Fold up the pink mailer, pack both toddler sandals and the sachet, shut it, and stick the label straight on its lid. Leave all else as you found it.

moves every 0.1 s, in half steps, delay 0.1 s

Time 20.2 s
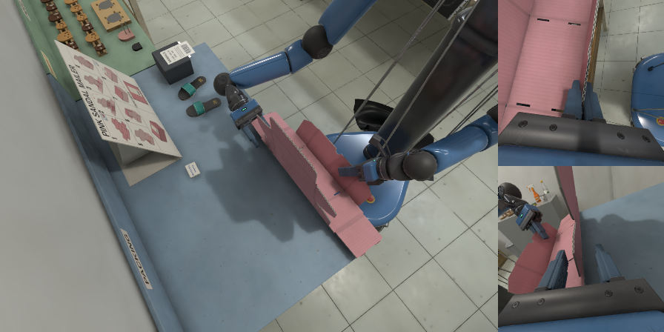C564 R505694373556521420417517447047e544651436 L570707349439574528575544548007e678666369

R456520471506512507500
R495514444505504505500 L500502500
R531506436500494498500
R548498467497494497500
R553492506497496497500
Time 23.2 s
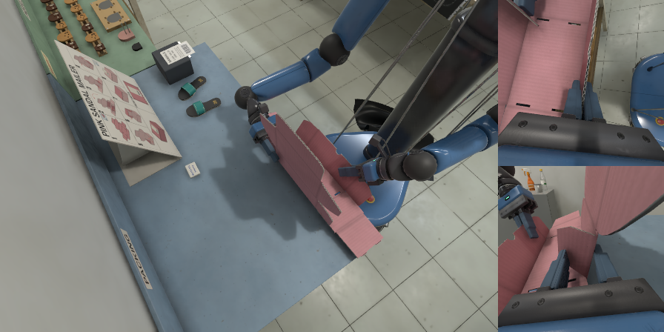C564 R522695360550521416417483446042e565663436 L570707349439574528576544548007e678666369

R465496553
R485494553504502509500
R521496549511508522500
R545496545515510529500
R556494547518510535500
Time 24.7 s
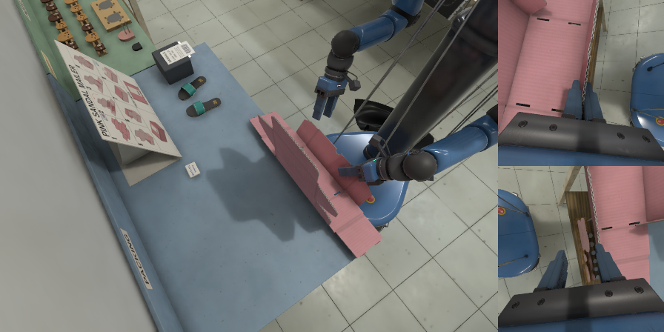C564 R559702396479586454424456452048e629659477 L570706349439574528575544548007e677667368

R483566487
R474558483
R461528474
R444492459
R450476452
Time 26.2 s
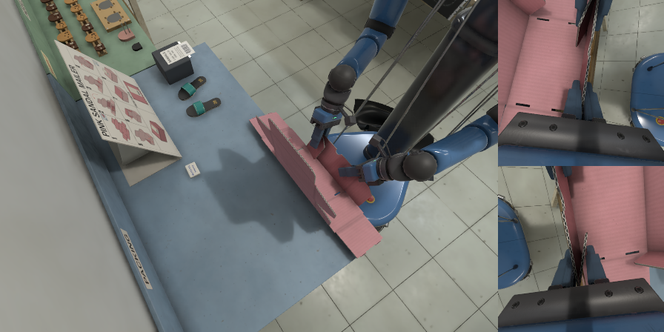C564 R553707373479587454424457452012e610667466 L570707349439574528575544549007e677667369

R500500500500498500530
R500500500
hold
hold
hold
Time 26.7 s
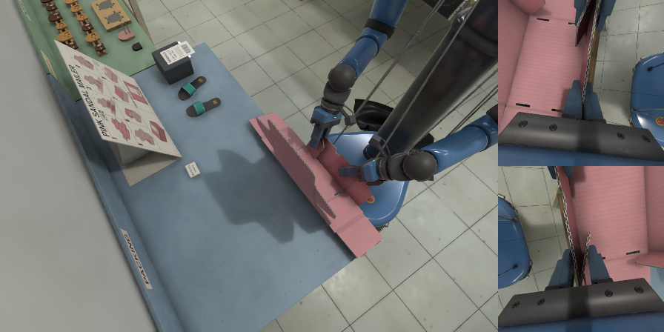C564 R553707373480586454424456451041e610667466 L570707349439574528575544548007e677667369

hold
R500498500
R505480505
R511454514
R516434525
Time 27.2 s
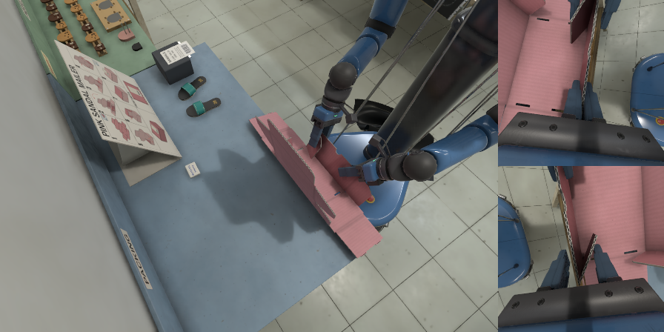C564 R555700375480587454424456451042e610667466 L570707349439574528576544548007e677667369

R516428533
R510448526
hold
R498498500
hold
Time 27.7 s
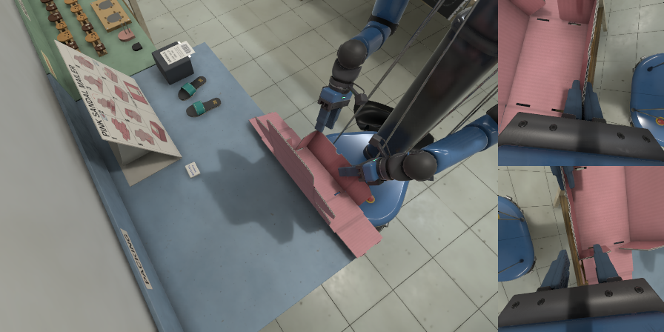C564 R557692380480587454424457451042e612666468 L570707349439574528575544548007e677667369

hold
hold
hold
R466504514494480512460
R431506530491458525460
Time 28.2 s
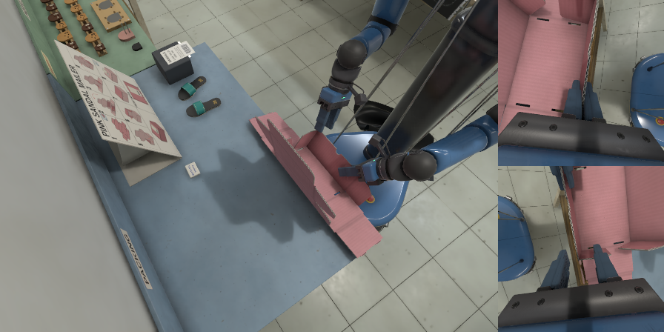C564 R554692381480585452429453447042e614666468 L570707349439574528576544548007e677667369

R421508539488450529460
R422510536488450529500
R424512538490448529500
R426516543490444529472
R430522553489442531500
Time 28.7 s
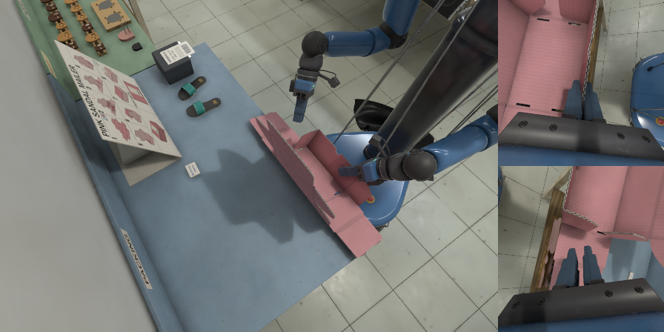C564 R533695392487574434475433430000e615668454 L570707349439574528576544548007e677667369

R438528559488444536500
R447534565486444538500
R455540572486442536500
R460546575488442536500
R462550576488442536500
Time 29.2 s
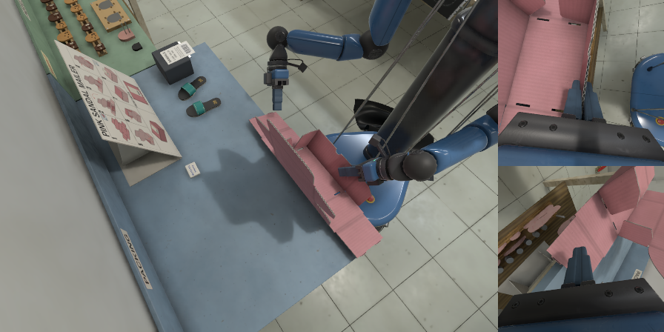C564 R520705411504562422536426443000e597670449 L570707349439574528576544548007e677667369

R467554561491450531500
R472564523496474517500
R490564482499494506500
R516538453
R532506450502502500514
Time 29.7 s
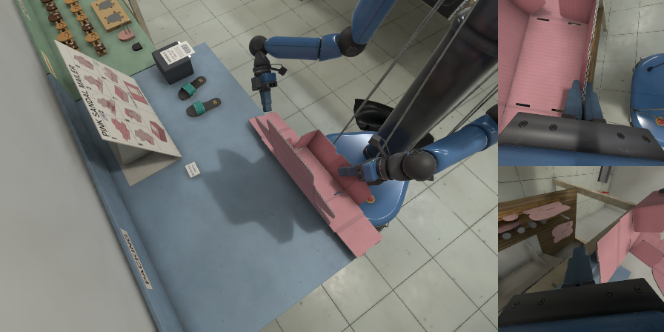C564 R516719414513559420557430458000e586669450 L570707349439574528576544548007e677667369

R528476471
R520458496502500500532
R516448509503496497500
R520442508503494497538
R531436493505494497500
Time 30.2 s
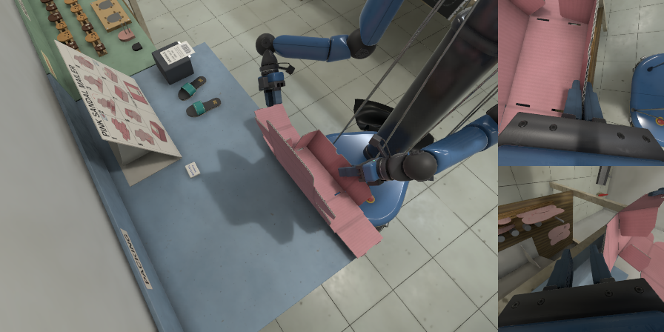C564 R523706411515561422557431457052e593669449 L570707349439574528575544549007e678666369

R547432473505494497522
R564432447503494497500
R574442428
R569460423500498498500
R560478423
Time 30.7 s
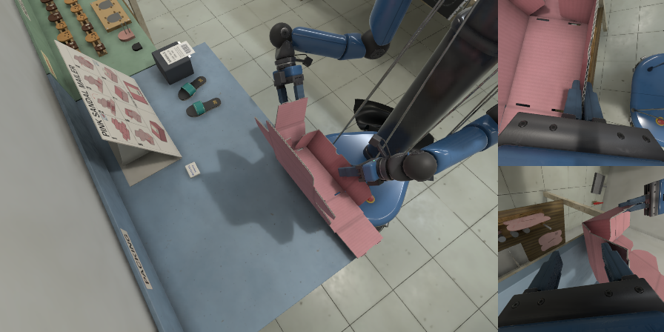C564 R539691395519563425558431456067e605669449 L570707349439574528575544548007e677667369

R552496423
R544506422500498498500 L496500501
R532506425505496493500 L493498497503500497500
R514500433512496491500 L486494493506500492500
R486492446523500495500 L474488483509500486500
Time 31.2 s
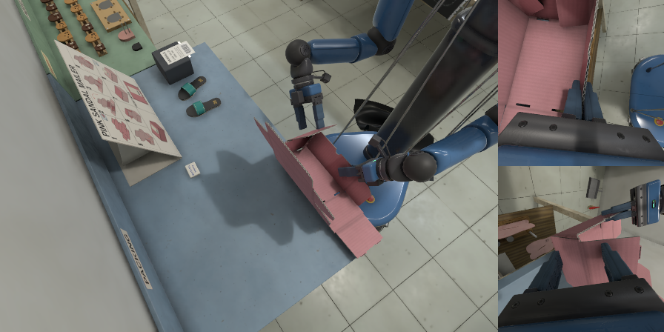C564 R548691377523566428556431455067e605669452 L569706348440574529576542550007e675667368

R458488452534504494500 L459484472512502481500
R437488447534504488500 L442482462517502476500
R420492438531502481500 L430486452519500473500
R411500432523500476500 L419496442519500473500
R408506431516500480500 L416504439516500478500
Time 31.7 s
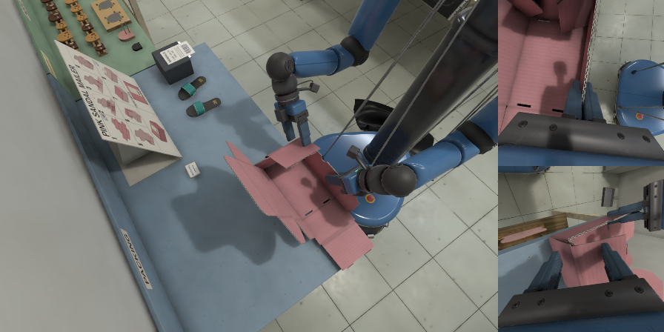C564 R531689362532579447546438436067e576666434 L554701338458581541583516553007e647669352

R414506437510500490500 L418506439
R421504442503500497500 L426506443
R424502445 L428506445
R426502445 L428506445
R428504447 L430506446
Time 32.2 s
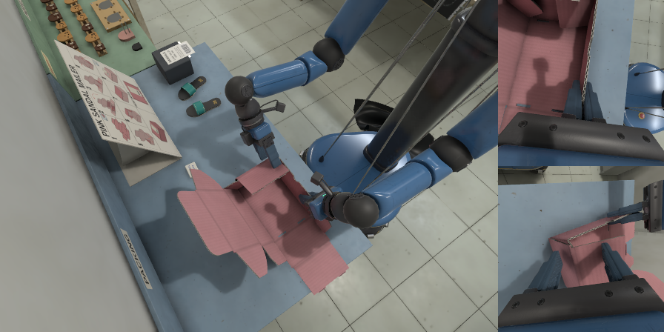C564 R510689347537579450543438434067e554653419 L533701322461581543583511555007e624661338

R438504454 L440506454
R455502465 L455506465
R472502478 L472506478
R488502491 L488506491
R495502497 L497506497500500498500
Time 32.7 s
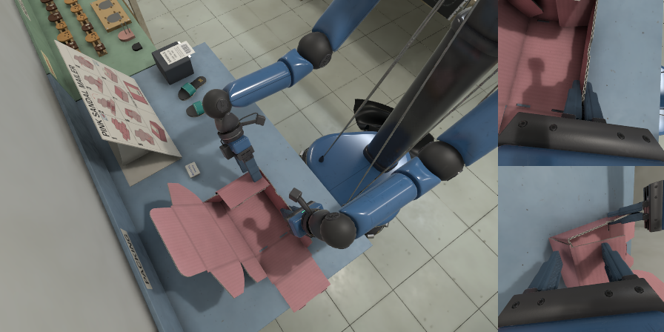C564 R499689339536579450543438434067e544642412 L523701314461581543583511555007e614655331

hold
hold
hold
B501500500
B505500500
L498506500 B509500500
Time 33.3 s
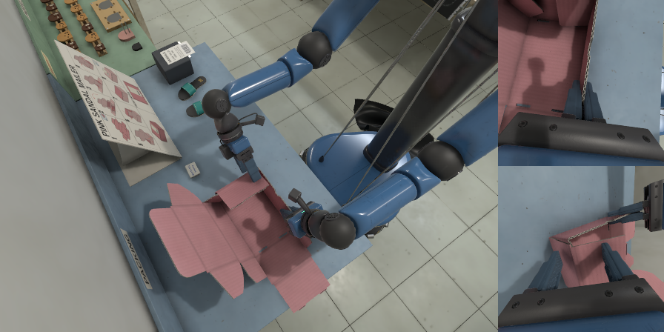C564 R498689339536579450543439434067e543642412 L523701314461581543583511555007e613654331

B513500500
B517500500
B520500500
B523500500
B526500500
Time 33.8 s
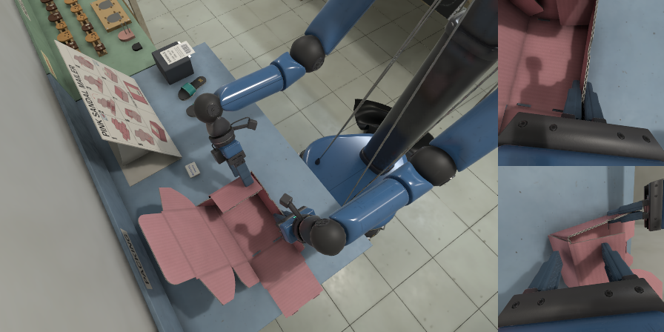C564 R491689334536579450543438434067e535642407 L516701310462582543584510554007e605654326

B528500500
B530500500
B531500500
B532501500
B533501500
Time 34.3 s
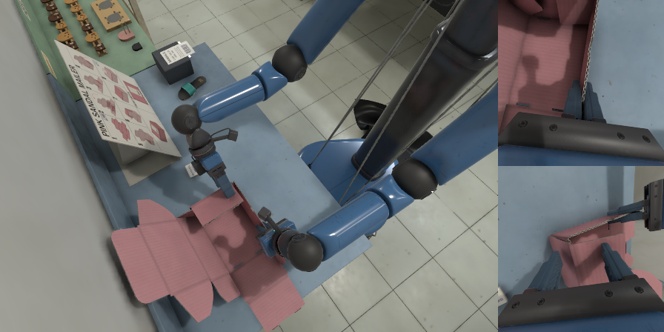C564 R476689324536579450543439434067e521642398 L500701300462583542583510554007e591654317

B533500500
B532500500
B531500500
B530500500
B528500500
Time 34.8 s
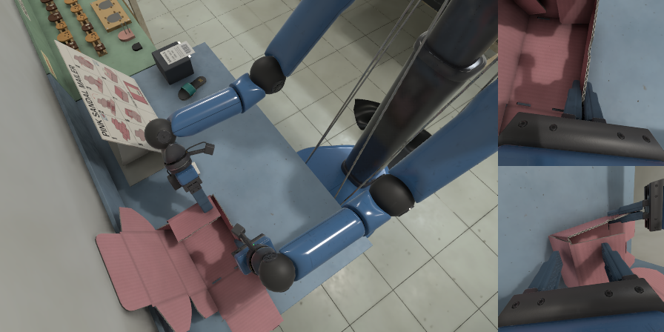C564 R461689315536579450543439434067e507642388 L486701290463583542583510554007e576654307

B525500500
B522500500
B519500500
B516500500
L498504500 B513500500
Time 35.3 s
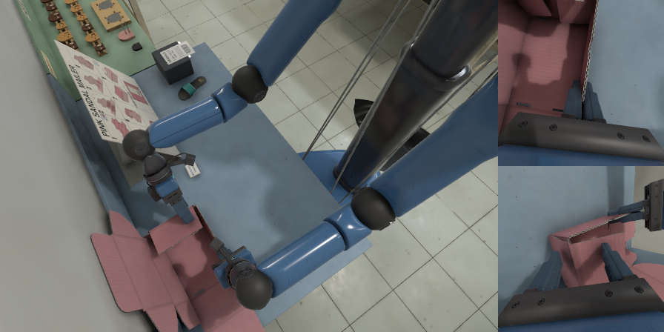C564 R452689309536579450543439434067e497642382 L476701284463582542584510554007e566654301

B509500500
B505500500
hold
hold
hold
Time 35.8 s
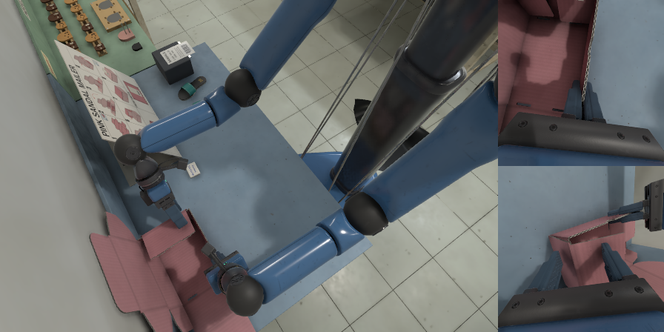C564 R449689307536579450543439434067e494642380 L474701282462583542583510554007e564654299

hold
hold
R485504489503502503500 L483500487500500500500
R475506479508502508500 L468500478
R481510478519502518500 L471500482
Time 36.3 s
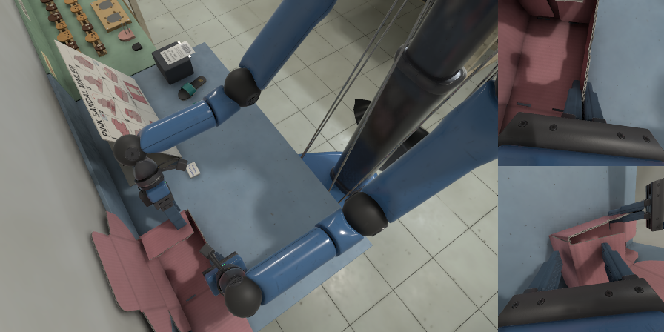C564 R447689305533581452544442432067e493639378 L471701280463583542584510554007e560651297

R493516485531504530500 L488500492
R500518490539504536500
R500518492541502538495
R494524493541502538500
R488532494537502537484
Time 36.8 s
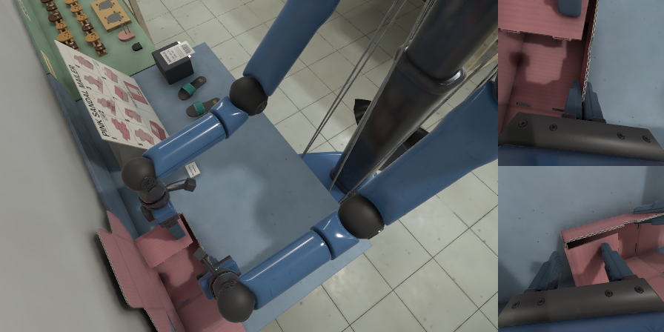C564 R445694302504598483553483417067e499638368 L469701279463583542583510554007e559650296

R485542495521502530500
R481546498505502523484
R479548499496500519500
R481546498493500516491
R483526506498500511500 L498502498505500495500
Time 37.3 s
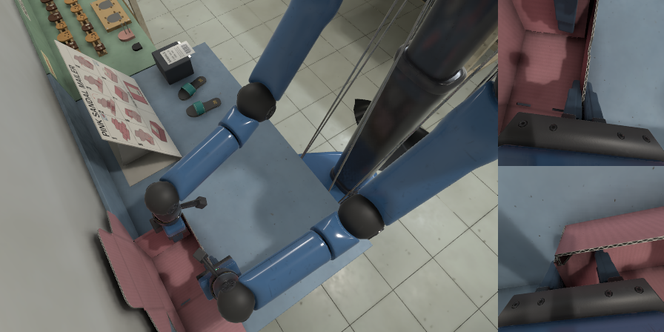C564 R440706301483598490554501416036e503639366 L469701279463583542583510554007e559650296

R487510513506500509500 L495504497508500490500
R482498520512500509500 L495504497509500488500
R480496527512500508500 L497504497508500488500
R475498534 L499504496505498493500
R473500537
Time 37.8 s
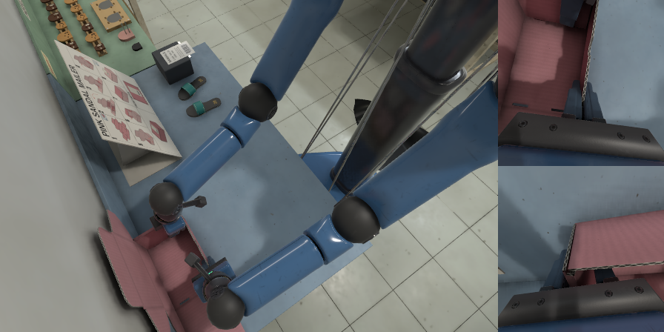C564 R437706306478597496554509416037e503640367 L468701279470583547584500554007e553645293

R480508529
R487516517500502500500
R492528512498502498500
R494538510498500498500
R492542512500500498500
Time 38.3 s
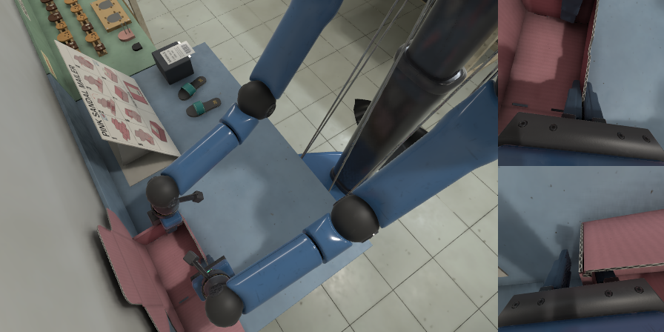C564 R436709308479597492554505416037e502641369 L467701280469583546584501554007e553645294

R492540512
R492538512
R496534509502500500491 L504504489503500497500
R506518492497500497500
R517502476495500495481
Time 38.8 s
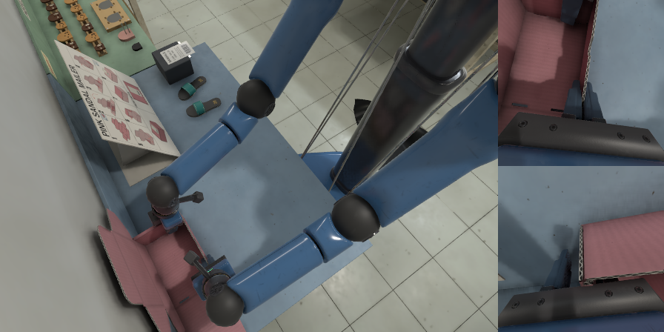C564 R436709307481598491554502416031e502640369 L468701280470583547584500554007e553644293

R514500478496502499500
R504502489498502502482
hold
hold
hold
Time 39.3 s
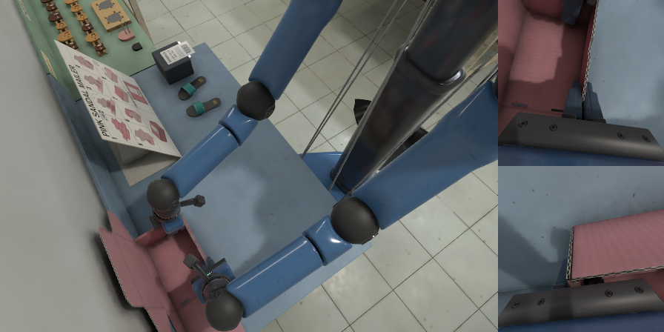C564 R438709304483598489554500416013e502640368 L468701279470583547584499554007e553644293

hold
hold
B497500500
B487500500
B474500500
B461500500
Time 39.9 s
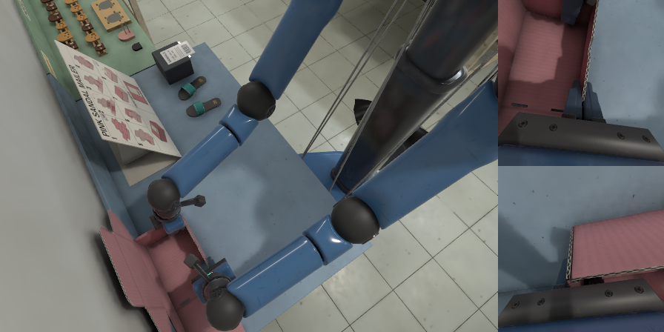C564 R441709305483598489554500416013e507640370 L471701280470583547584500554007e557644295

B450500500
B442500500
B439500499
B439500499
B442501500
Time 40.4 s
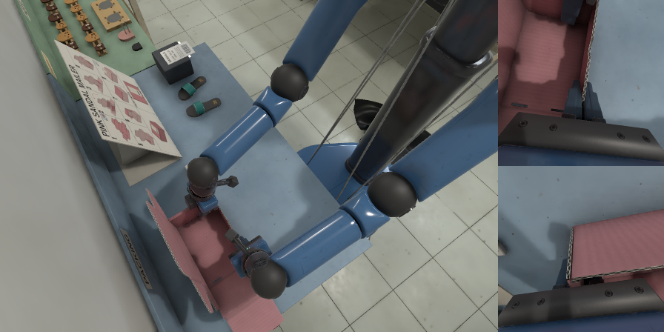C564 R466709322482598489554500416013e533640387 L496701297470583547584500554007e584644312

B448501500
B456500500
B466500500
B479500500
B492500500
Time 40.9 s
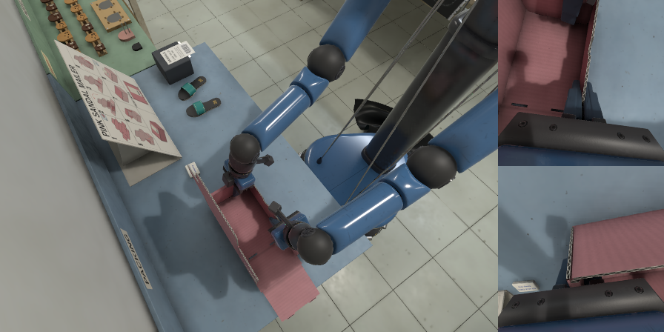C564 R487708335482598489554500416013e552640399 L517701310470583547584500554007e603645324

hold
hold
hold
hold
hold
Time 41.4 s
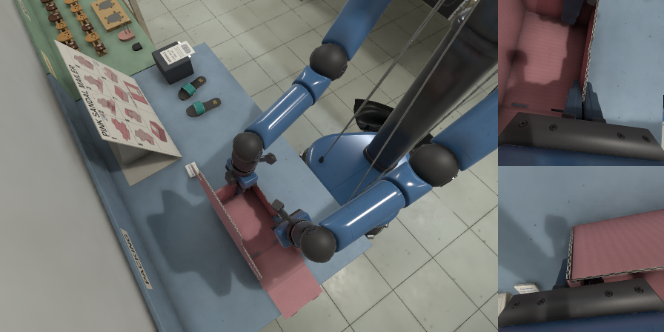C564 R487709335483598489554500416013e552640399 L517701310470583547584499554007e602644324

R512496509500500500500 L512494509500500500540 B500500500
R525492519 L525492521
R540494534 L540494534
R556498547 L558494546
R571498558 L577480550495500497500
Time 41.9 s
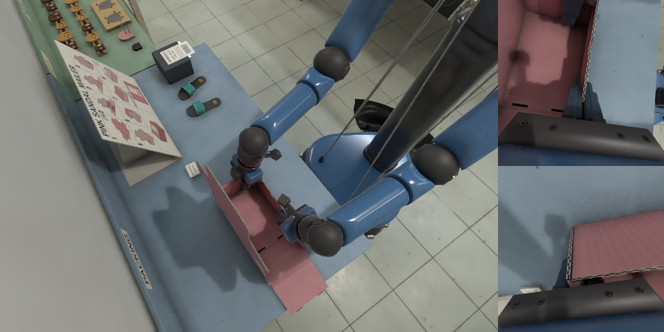C564 R496708342482598489554500416013e560651407 L526700316470583547584500554025e612654330

R578496564 L593464547490500494500
R581498568 L600458543488500492500
R581500566500500500500 L602458544488500492500
R580498562495500507500 L605462546484498504500
R577494558491500514500 L609468547479496515500
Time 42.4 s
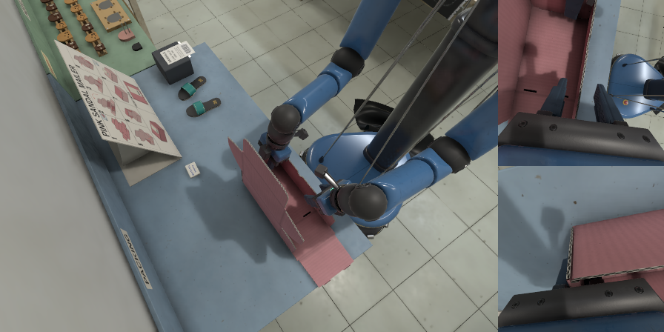C564 R515707357481597488554500416013e580665427 L550690327473589537583502555047e635666345

R576494555486500520500 L619482547474498514500
R572498547481500525500 L627500545469500509500
R560508540481500527500 L621522538467500508500
R544516531484500522500 L609538527471498509500
R529514518489498515500 L588542517479498509500
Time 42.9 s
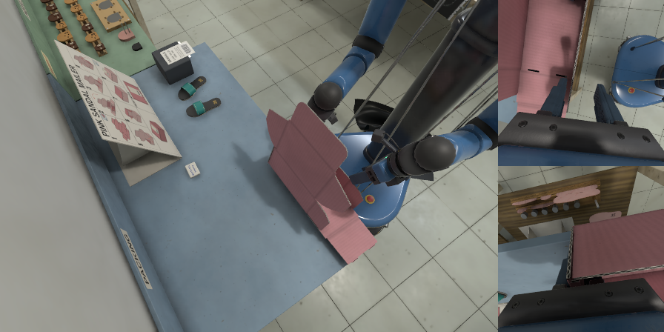C564 R534708370461589475554500416013e601669453 L582690338461591512581527553047e675667367

R514508509494498510500 L566540512489498507500
R505504503 L538528506
L513512501
R500502500
hold
